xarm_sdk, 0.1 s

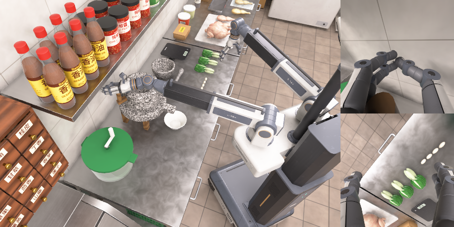R 662 -12 232, 0 0 -100, 0 100 0, 126, tips 0 -75 146, 12 74 147, -12 74 147. L 572 869 346, 30 95 -13, 92 -32 -23, 0, tips 0 4 142, 12 -8 147, -12 -5 147. Camera -445 923 1349, 56 -25 -79, -40 -92 1
right.set_servo_cartesian([662.3, -12.2, 232.2, -179.9, 0.0, 180.0])
right.set_gripper_position(850)
right.move_thumb(0.0, -74.9, 145.6)
right.move_index(11.5, 73.6, 146.7)
right.move_middle(-11.5, 73.6, 146.7)
left.set_servo_cartesian([572.5, 868.8, 345.7, -118.3, -74.6, 9.8])
left.set_gripper_position(0)
left.move_thumb(0.0, 4.4, 142.3)
left.move_index(11.5, -8.1, 146.5)
left.move_middle(-11.5, -5.4, 147.3)

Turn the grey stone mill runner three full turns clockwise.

right.set_servo_cartesian([663.3, -12.6, 231.3, -180.0, -0.1, 180.0])
left.set_servo_cartesian([634.7, 856.6, 345.6, -118.5, -74.5, 5.0])
left.move_thumb(0.0, 0.4, 140.3)
left.move_index(11.5, -3.1, 144.5)
left.move_middle(-11.5, -0.4, 145.3)
